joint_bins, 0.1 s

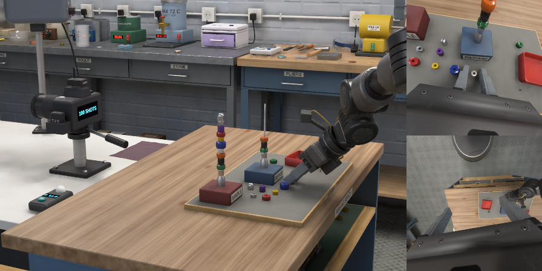R joints 161 1 -141 102 -26 60 -166, 450 -82 386, 0 0 -100, 0 100 0, 110. L joints 90 27 -117 98 -30 -36 -51, 663 133 29, 67 -23 -71, -32 -95 0, 25. Torso joints 755. Camera 486 1609 517, 25 -94 -25, -97 -25 -1

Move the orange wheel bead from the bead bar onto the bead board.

128 128 128 128 128 128 128 255 132 129 130 131 123 129 131 59 128
